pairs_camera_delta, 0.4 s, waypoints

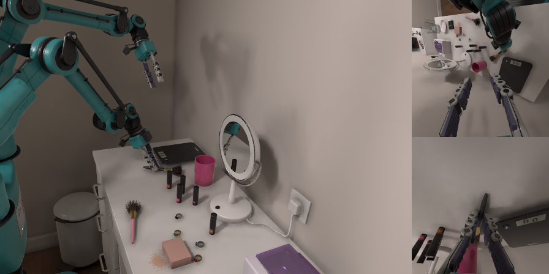R -217 121 1326, 39 85 36, 24 -47 85, 12. L -205 -231 1276, 35 93 -10, -64 31 70, 44. Camera 1457, 7 -91 -41

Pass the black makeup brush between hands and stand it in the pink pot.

R: position x=+34 y=-79 z=-53 rotation rx=+0.5 ry=-20.8 rz=-16.4 grip=-12 | L: position x=+47 y=+18 z=-21 rotation rx=-1.3 ry=-1.8 rz=+0.7
